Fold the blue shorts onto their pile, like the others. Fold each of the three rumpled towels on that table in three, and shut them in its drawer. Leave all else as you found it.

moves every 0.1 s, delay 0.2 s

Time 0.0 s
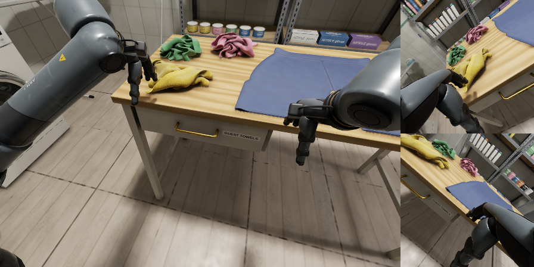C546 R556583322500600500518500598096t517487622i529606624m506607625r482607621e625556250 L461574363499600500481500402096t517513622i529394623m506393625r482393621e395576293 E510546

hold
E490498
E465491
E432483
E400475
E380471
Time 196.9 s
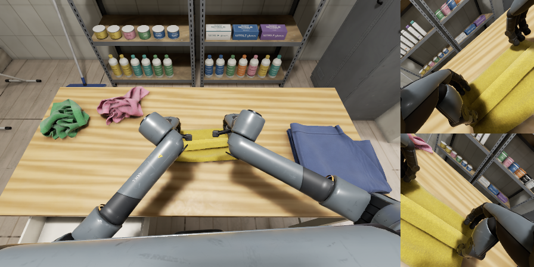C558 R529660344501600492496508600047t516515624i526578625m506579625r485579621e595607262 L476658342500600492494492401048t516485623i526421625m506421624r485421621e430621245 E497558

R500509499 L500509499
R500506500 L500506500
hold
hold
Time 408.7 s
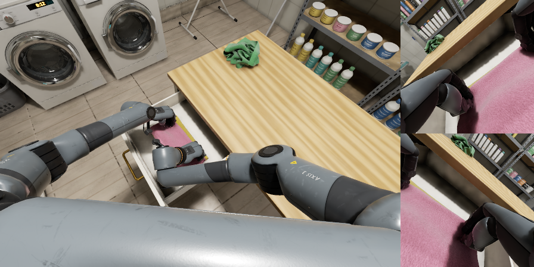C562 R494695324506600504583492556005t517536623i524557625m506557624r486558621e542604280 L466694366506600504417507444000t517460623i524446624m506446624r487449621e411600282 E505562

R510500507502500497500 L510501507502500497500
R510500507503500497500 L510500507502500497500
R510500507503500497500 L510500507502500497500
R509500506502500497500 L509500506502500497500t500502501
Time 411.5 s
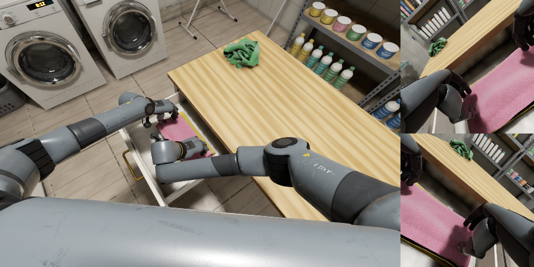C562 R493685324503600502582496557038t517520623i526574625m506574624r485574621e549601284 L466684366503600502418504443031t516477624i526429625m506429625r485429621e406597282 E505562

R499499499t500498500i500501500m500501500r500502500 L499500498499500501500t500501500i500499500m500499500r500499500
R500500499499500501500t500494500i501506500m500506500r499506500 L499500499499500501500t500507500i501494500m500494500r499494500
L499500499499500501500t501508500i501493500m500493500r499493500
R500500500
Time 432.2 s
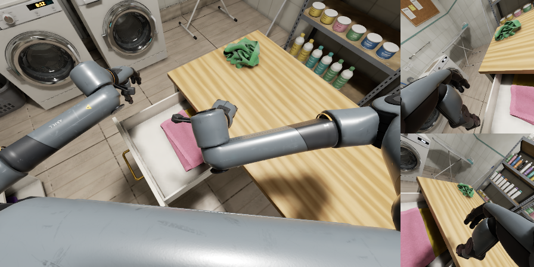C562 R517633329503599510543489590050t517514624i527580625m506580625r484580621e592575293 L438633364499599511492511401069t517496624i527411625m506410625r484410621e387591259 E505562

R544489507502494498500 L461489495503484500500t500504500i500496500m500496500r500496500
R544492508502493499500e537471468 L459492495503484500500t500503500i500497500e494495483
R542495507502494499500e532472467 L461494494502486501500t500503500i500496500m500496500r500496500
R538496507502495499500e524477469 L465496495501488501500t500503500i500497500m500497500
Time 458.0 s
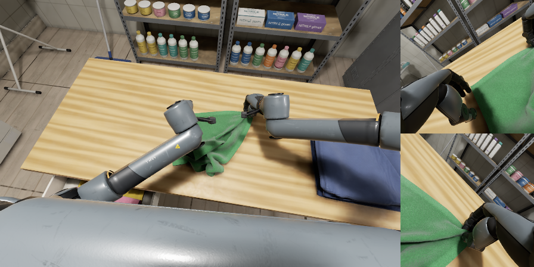C562 R551665357501600499492501600001t517541621i525559625m506559624r487553621e609569281 L490655345500600500509500400037t517480623i526426625m506426625r485426621e424617259 E505562

L505501508e503498509
L507502512500501500500
L508505514
L508507514500501500500
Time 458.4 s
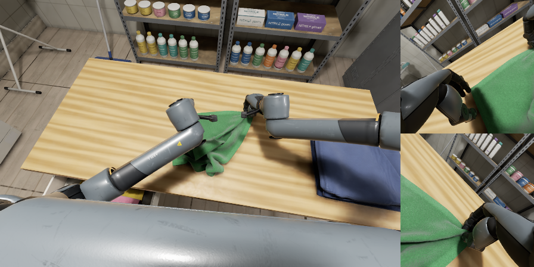C562 R551665357501600499492501600001t517541621i525559625m506559624r487553621e609569281 L491655347500600500509500400037t517480623i526426625m506426625r485426621e425617262 E505562

L506509511
L504509508501501500500
L503511505
L502513503
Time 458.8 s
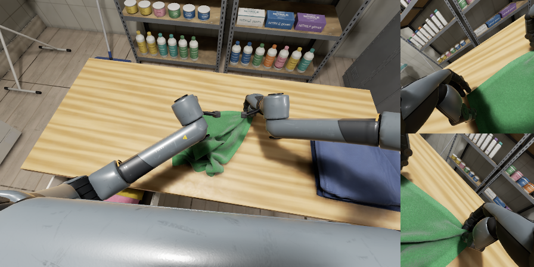C562 R551665357501600499492501600001t517541621i525559625m506559624r487553621e609569281 L494659353500600500507500400037t517480623i526426625m506426625r485426621e428616266 E505562

L501512501
L500509500
L500506500
hold
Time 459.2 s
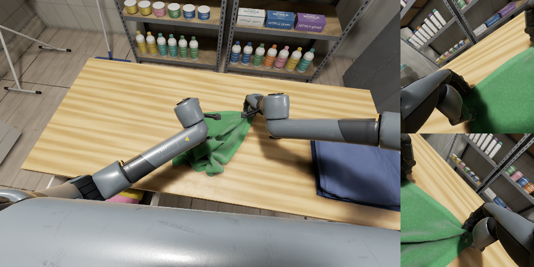C562 R551665357501600499492501600001t517541621i525559625m506559624r487553621e609569281 L495664355500600500507500400037t517480623i526426625m506426625r485426621e430616267 E505562

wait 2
L500501500
L500502499
L500503499
L500504500
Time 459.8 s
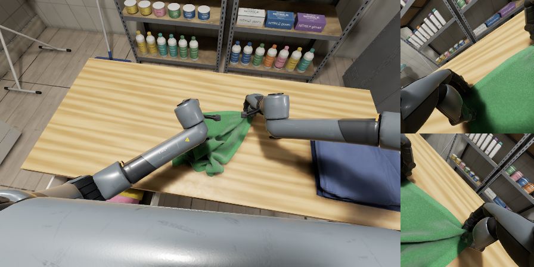C562 R551665357501600499492501600001t517541621i525559625m506559624r487553621e609569281 L495665355500600500507500400037t517480623i526426625m506426625r485426621e430617267 E505562

L500504500
hold
L500504499t500498500i500501500r500504500
L500504498t501491499i500505500m500502500r500506500
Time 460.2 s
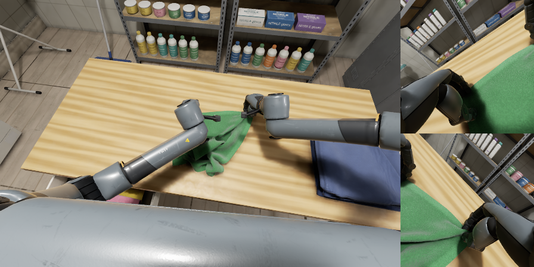C562 R551665357501600499492501600001t517541621i525559625m506559624r487553621e609569281 L495666355500600501507501400037t517480623i526426625m506426624r485426621e430617267 E505562

R500500501 Lt502482497i499510498m500505499
L499503497t503473492i499515496m500508498
L499503497t503475492i499515496m500509498r500503500
L500503498i499511497m500508498r500504500
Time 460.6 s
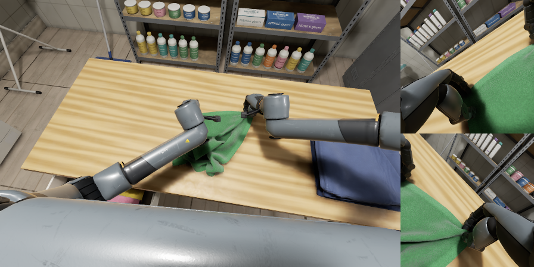C562 R551665357501600499492501600001t517541621i525559625m506559624r487553621e609569281 L495666355500600501507501400028t517473622i526430624m506428624r485431621e430617266 E505562

L500503498t501490497i499509498m500507499r500505500
L500503497r500505500
L500503497t501489496i499511498m500505500r500504500
L499503497i499512497m500505499r500504500
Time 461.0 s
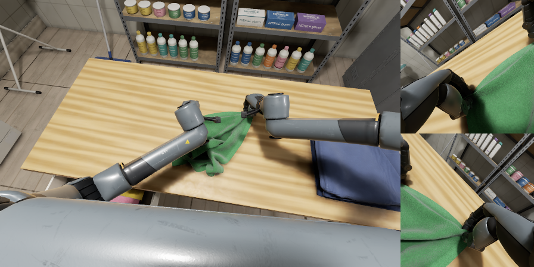C562 R551665357501600499491501600001t517541621i525559625m506559624r487553621e609569281 L495666354500600501507501400003t519457618i525438622m506437622r486435621e430617266 E505562

L499504497t501487495i499513497m500506499
L499505497t501486494i499514495m500506498r500503500
L500504496t501485493m500507498r500503500
Lt501484493i499515495
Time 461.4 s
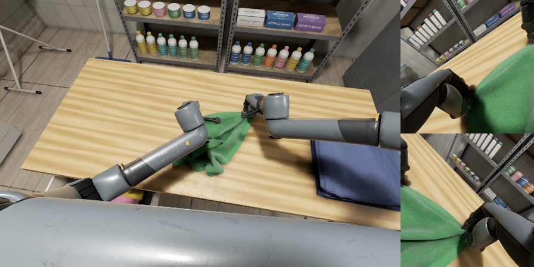C562 R551665358501600499492501600001t517541621i525559625m506559624r487553621e609569281 L495666353500600501507501400002t519457619i525439623m506439623r486439621e430617265 E505562

L499505497
L499504496m500507498r500501500
Lt501483493i499516495r500501500
hold
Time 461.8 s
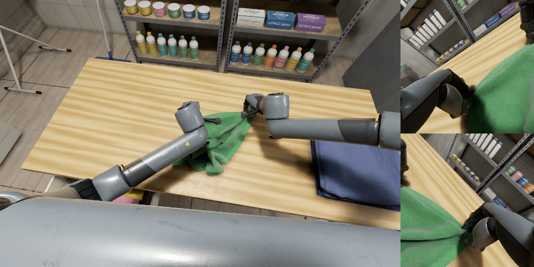C562 R551665358501600499492501600001t517541621i525559625m506559624r487553621e609569281 L495666353500600502507502400001t519457620i525439624m506440623r487443621e430617265 E505562

Lm500508497r500502500
Lt502482492i499517494
Lt502481491m500509497r500502500
L499504499
hold
Li499518493
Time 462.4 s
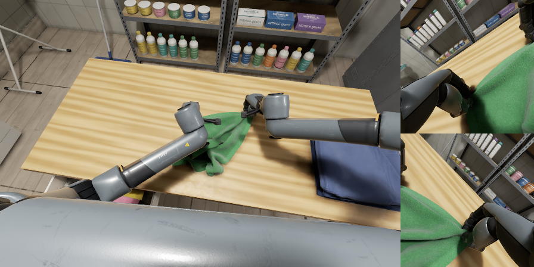C562 R551665358501600499492501600001t517541621i525559625m506559624r487553621e609569281 L495666352500600501507501400001t519457621i525439625m506441624r487445621e430617265 E505562

Lr500501500
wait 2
R500496500501500501500 L499498499
R500491499502501501500 L499492499
R500485498502501500500 L500483500501500501500m500509496
R500479497503501500500 L500474502
R500472498505501500500e510486493 L500467503504502500500
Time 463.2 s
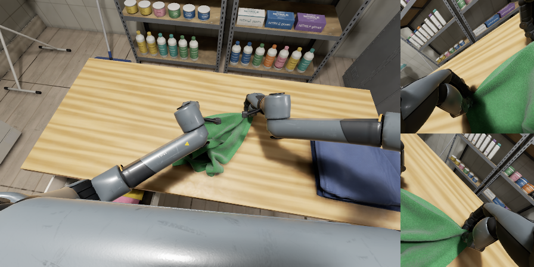C562 R551663357500600500492500600001t517541621i525559625m506559624r487553621e610569280 L495664352500600501507501400000t519457621i525439625m506441624r487446621e430617264 E505562

R500469498507501500500e510486492 L499464504506504500500
R499466499508501500500e510487491 L498464505507505501500
R500465499508502500500m500491496 L499464506508506501500
R500463500508502500500i499482493 L499464507509506500500
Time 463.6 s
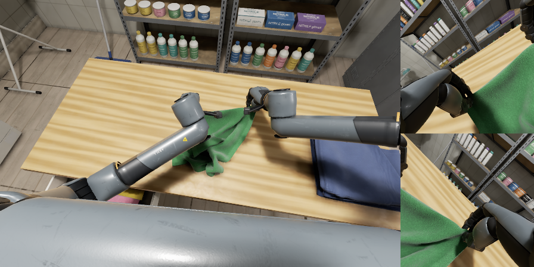C562 R551652357500600508493492599001t517542621i525559625m506559624r487553621e614564277 L495651353499600506504506400000t519457621i525439625m506441624r487446621e427616265 E505562

R500464499508501500500 L499464508509506500500e489493507
R499464500509501500500 L499465509508506501500e489492510
R499465501509501499500t504522490 L499465509508506501500
R500465502507501499500m500490496 L500466510508505500500
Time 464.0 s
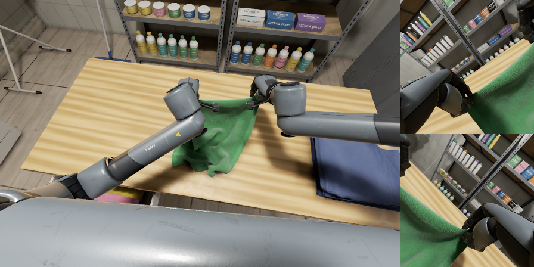C562 R551636357500598520496480598001t517542621i525559625m506559625r487553621e618559272 L494635356500598519495519402000t519457620i525439625m506441624r487446621e423614268 E505562

R501466503506501499500e504485496 L501466511507504500500
R501466504507501499500 L501466512507504500500
R500466506507501499500i498481492r500499500 L501466513507504500500t501481491
R501466508506501499500 L501466514507503500500
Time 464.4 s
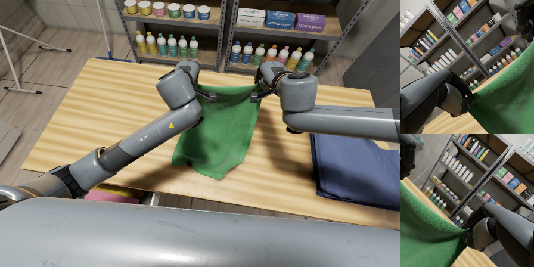C562 R551620358502595531497469595001t517542621i525559625m506559625r487553621e620553269 L494620361501595530487530406000t519457620i525439625m506441624r487446621e421611272 E505562

R501467509506501499500 L501466515507503500500e499490516
R501467511507502499500 L501467516507504499500e498489516
R501467512507502498500 L502468516507504500500e499489516
R501468513507501498500 L502468516506504500500
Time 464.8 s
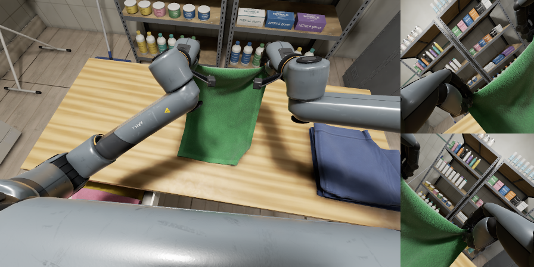C562 R551606362504591540498460591001t516542621i525559625m506560625r487552621e621548268 L495605367503592540482540410000t519456620i525439625m506441625r487446621e421608279 E505562

R502468514507501499500m500489495 L501468517507504500500
R502468514507501499500e498490503 L502468518507504500500
R502469514507501499500 L501469519507503500500
R502469515506501499500 L502470519507503499500
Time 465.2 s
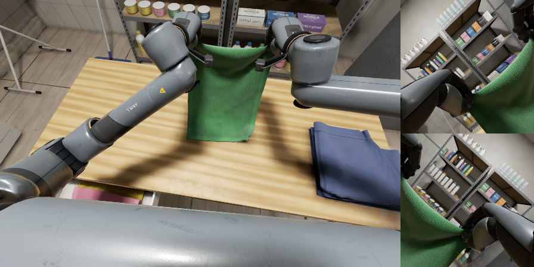C562 R552593367507587549499451587001t516542621i525559625m506560626r487552621e621545269 L496592374505588547477547415000t519456620i525439625m506441625r487446621e421603286 E505562

R502470515506501499500 L501470519506502499500
R502468517506500499500 L502468519506501499500
R503468519506500499500 L502468520506500499500
R503468520506500499500e495491507 L503468521506500499500
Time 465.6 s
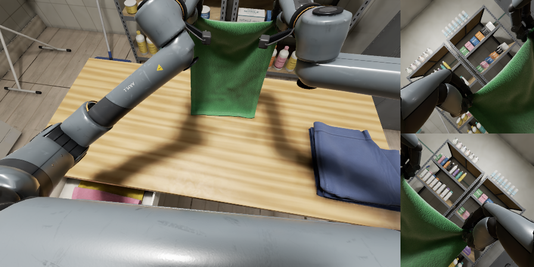C562 R553579374509582557499443582001t516542621i525559625m506560626r487552621e620542270 L497579382508583556474556421000t519456620i525438625m506441625r487446621e422598292 E505562

R503469522506500499500 L503469522506500499500
R503470524506500499500 L503471523506500499500
R503474525505500499500 L503474524505500499500e507482515
R503478526505500500500 L503478526505500499500
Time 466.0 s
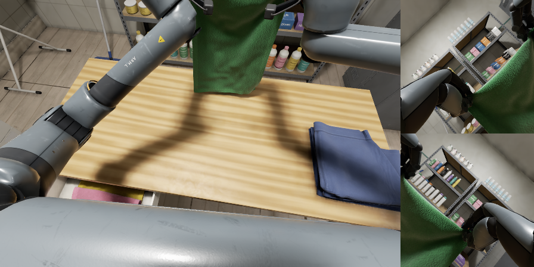C562 R554563384510576564498436576001t516543621i525559625m506560626r487552621e618538274 L498563393509577563474563427000t519456620i525438625m506441625r487446621e426592300 E505562

R504482527505500500500 L503483527505500499500
R504487527 L504488527
R504491526 L503491526
R504495521 L503495520501500500500
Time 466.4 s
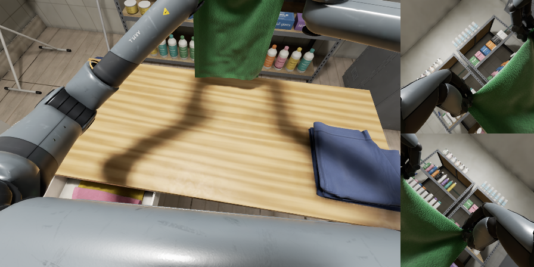C562 R556554396511571569498430572001t516543621i525560625m506560626r487552621e614538279 L500553404511572568475568432000t519455620i525438625m506441625r487446621e430585306 E505562

R502497514 L502497514
R501498506 L501498507
hold
hold
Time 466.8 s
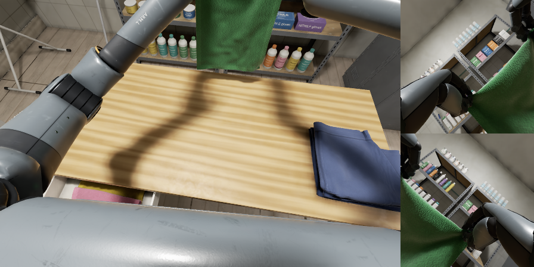C562 R558551405511571570497430571001t516543621i525560625m506560626r487552621e610539284 L501551414511572569475569432000t519455620i525438625m506441625r487446621e434580309 E505562

hold
hold
hold
hold
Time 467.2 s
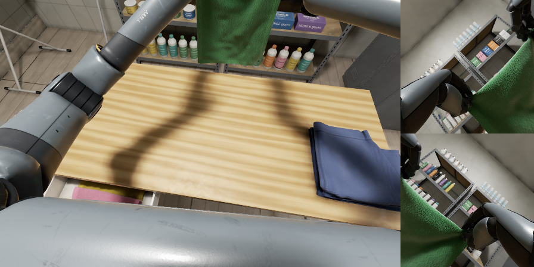C562 R558551406511571570497430571000t516543621i525560625m506560626r487552621e610539284 L501550414511571569475569432000t519455620i525438625m506441625r487446621e434580310 E505562

hold
hold
hold
hold
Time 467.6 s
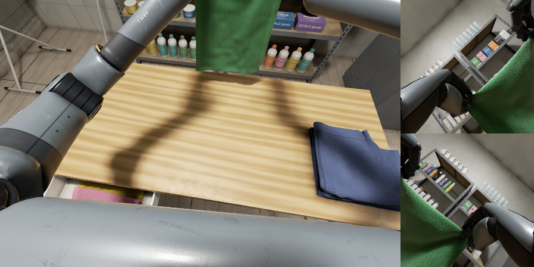C562 R558551406511571570497430571000t516543621i525560625m506560626r487552621e610539284 L501550414511571569475569432000t519455620i525438625m506441625r487446621e434580310 E505562

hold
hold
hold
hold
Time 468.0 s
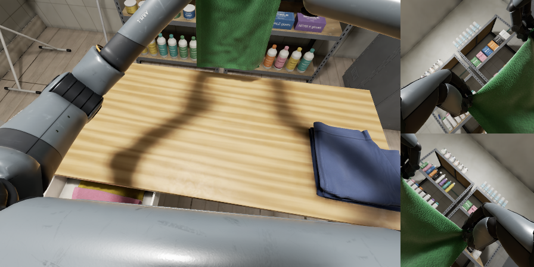C562 R558551406511571570497430571000t516543621i525560625m506560626r487552621e610539284 L501550414511571569475569432000t519455620i525438625m506441625r487446621e434580310 E505562

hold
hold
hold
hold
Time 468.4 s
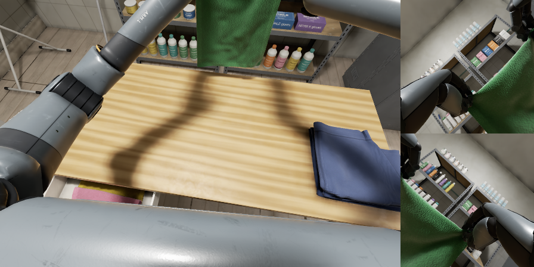C562 R558551406511571570497430571000t516543621i525560625m506560626r487552621e610539284 L501550414511571569475569432000t519455620i525438625m506441625r487446621e434580310 E505562

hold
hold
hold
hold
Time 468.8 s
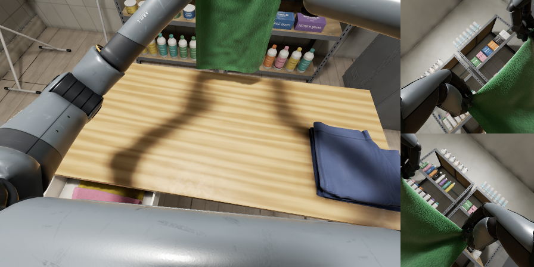C562 R558551406511571570497430571000t516543621i525560625m506560626r487552621e610539284 L501550414511571569475569432000t519455620i525438625m506441625r487446621e434580310 E505562

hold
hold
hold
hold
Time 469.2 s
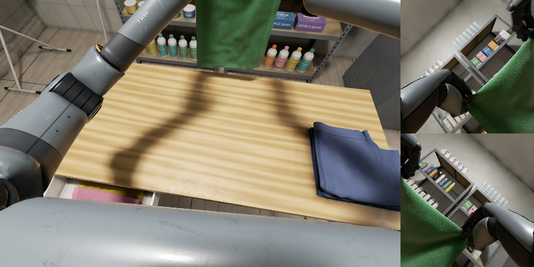C562 R558551406511571570497430571000t516543621i525560625m506560626r487552621e610539284 L501550414511571569475569432000t519455620i525438625m506441625r487446621e434580310 E505562

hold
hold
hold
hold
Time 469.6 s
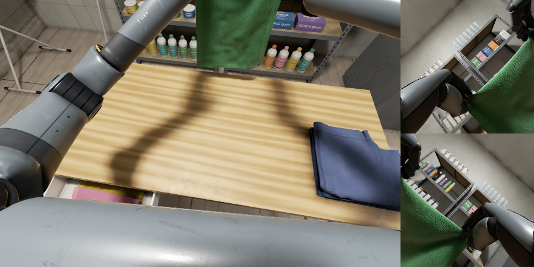C562 R558551406511571570497430571000t516543621i525560625m506560626r487552621e610539284 L501550414511571569475569432000t519455620i525438625m506441625r487446621e434580310 E505562

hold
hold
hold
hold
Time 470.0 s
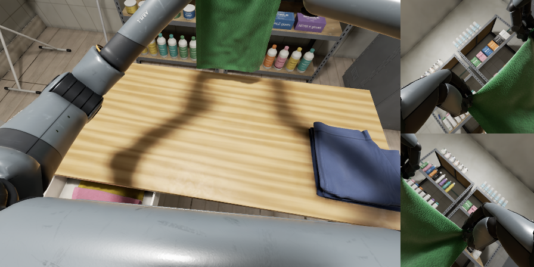C562 R558551406511571570497430571000t516543621i525560625m506560626r487552621e610539284 L501550414511571569475569432000t519455620i525438625m506441625r487446621e434580310 E505562

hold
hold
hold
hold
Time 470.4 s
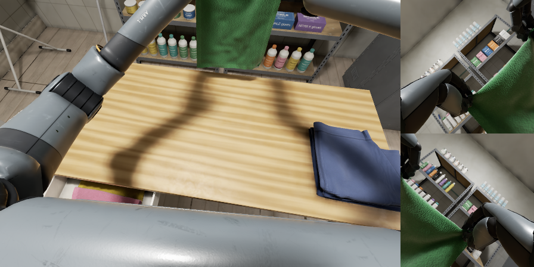C562 R558551406511571570497430571000t516543621i525560625m506560626r487552621e610539284 L501550414511571569475569432000t519455620i525438625m506441625r487446621e434580310 E505562

R500504500e500499500 L499503499
R501509499 L499508499
R501514499500501499500 L499514500
R501520498 L499518499501501500500
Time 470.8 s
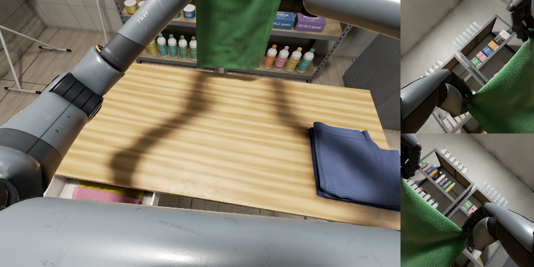C562 R558552406511571570497430571000t516543621i525560625m506560626r487552621e610539284 L501551414511571569475569432000t519455620i525438625m506441625r487446621e434580310 E505562

R500524495 L499522496500501500500
R499526491499500500500 L498525492
R498525487498500500500e506506494 L498525487499500500500
R498524485e505504494 L498524484499500500500e490515488
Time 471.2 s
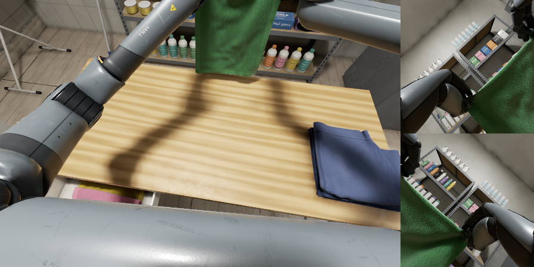C562 R558560404512571570497430571001t516543621i525560625m506560626r487552621e611543284 L501559414511571569475570433000t519455620i525438625m506441625r487446621e433585307 E505562

R498523483499500500500 L497523482498500500500
R497522482498500501500 L496522481498500500500
R497522481497500501500 L497522480498500501500
R497521480 L497520480498500501500
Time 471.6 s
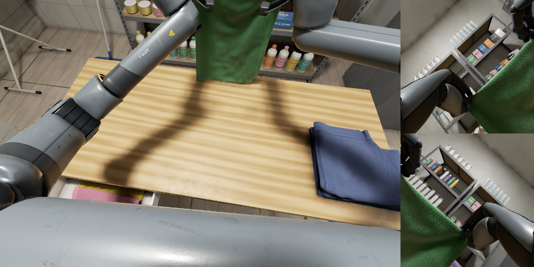C562 R557571398512572568497431573001t516543621i525560625m506560626r487552621e613546281 L500569407511572568475568431000t519455620i525438625m506441625r487446621e429591301 E505562

R497520479498500500500 L497519480497500500500
R497519479497500500500 L497519479497500500500
R497520479497500500500e504501494 L497519479497500501500
R497519479497500500500 L496519479497500501500
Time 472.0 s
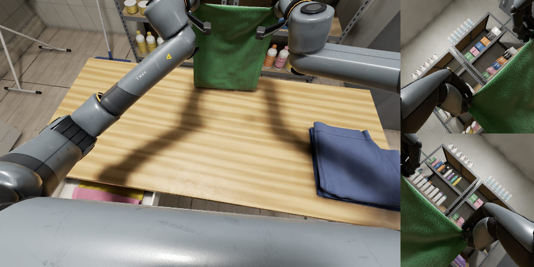C562 R556580389511574566498434575001t516543621i525560625m506560626r487552621e616549277 L498579399511575566474566429000t519456620i525438625m506441625r487446621e426598295 E505562

R497519479497500501500 L496519479
R497519479497500501500 L497519478498500500500
R497519479497500500500 L497518478497500501500
R497518478497500500500 L496518478497500501500e490508486
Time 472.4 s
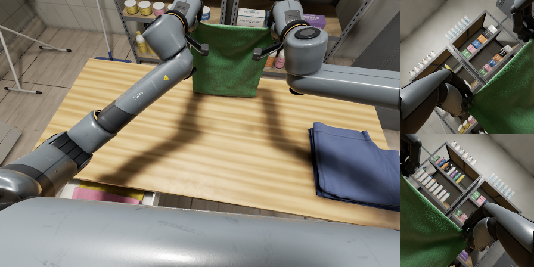C562 R554589380510577563498437578001t516543621i525559625m506560626r487552621e618551274 L497588389510577563474563427000t519456620i525438625m506441625r487446621e423603287 E505562

R496518478497500500500e503503494 L496518478497500500500e490507485
R496518478497500500500e503503494 L497518478497500500500
R496517478497500501500e503502494 L497517478497500501500
R497518478 L496517477497500501500
